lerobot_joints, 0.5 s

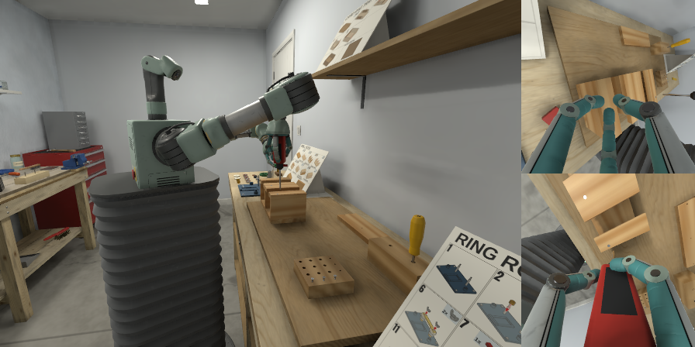R joints 119 34 -98 108 -100 112 -68, 430 -144 298, -4 -2 -100, 22 -97 1, 32, tips 0 -18 144, 28 -5 142, -16 21 145. L joints 86 36 -79 69 -83 83 -83, 617 112 212, 4 -72 -70, 4 -70 72, 14, tips 0 17 149, 12 -8 148, -13 -6 149. Torso joints 405. Base. Camera -116 -954 462, 49 84 -22, 86 -50 -1
{"right_j1.pos": 119.1, "right_j2.pos": 34.2, "right_j3.pos": -98.5, "right_j4.pos": 108.0, "right_j5.pos": -100.1, "right_j6.pos": 112.5, "right_j7.pos": -67.6, "right_grip.pos": 23, "right_thumb_x.pos": 0.0, "right_thumb_y.pos": -17.9, "right_thumb_z.pos": 143.9, "right_index_x.pos": 27.6, "right_index_y.pos": -4.6, "right_index_z.pos": 141.7, "right_middle_x.pos": -16.3, "right_middle_y.pos": 20.5, "right_middle_z.pos": 145.4, "left_j1.pos": 85.6, "left_j2.pos": 35.6, "left_j3.pos": -78.8, "left_j4.pos": 69.1, "left_j5.pos": -82.5, "left_j6.pos": 83.3, "left_j7.pos": -82.7, "left_grip.pos": 10, "left_thumb_x.pos": 0.0, "left_thumb_y.pos": 17.2, "left_thumb_z.pos": 149.1, "left_index_x.pos": 11.9, "left_index_y.pos": -8.1, "left_index_z.pos": 148.5, "left_middle_x.pos": -12.7, "left_middle_y.pos": -5.6, "left_middle_z.pos": 148.6, "t1.pos": 404.8, "forward.pos": 0.0, "left.pos": 0.0, "turn_left.pos": 0.0}

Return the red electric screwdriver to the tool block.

{"right_j1.pos": 119.6, "right_j2.pos": 49.3, "right_j3.pos": -104.6, "right_j4.pos": 101.5, "right_j5.pos": -108.2, "right_j6.pos": 116.0, "right_j7.pos": -44.2, "right_grip.pos": 20, "right_thumb_x.pos": 0.0, "right_thumb_y.pos": 16.0, "right_thumb_z.pos": 117.3, "right_index_x.pos": -19.6, "right_index_y.pos": -10.7, "right_index_z.pos": 107.5, "right_middle_x.pos": 24.8, "right_middle_y.pos": -13.0, "right_middle_z.pos": 99.6, "left_j1.pos": 85.6, "left_j2.pos": 35.6, "left_j3.pos": -78.8, "left_j4.pos": 69.1, "left_j5.pos": -82.5, "left_j6.pos": 83.3, "left_j7.pos": -82.8, "left_grip.pos": 98, "left_thumb_x.pos": 0.0, "left_thumb_y.pos": 77.7, "left_thumb_z.pos": 146.3, "left_index_x.pos": 67.7, "left_index_y.pos": -40.3, "left_index_z.pos": 146.5, "left_middle_x.pos": -66.8, "left_middle_y.pos": -37.7, "left_middle_z.pos": 146.7, "t1.pos": 404.8, "forward.pos": 0.0, "left.pos": 0.1, "turn_left.pos": 0.0}
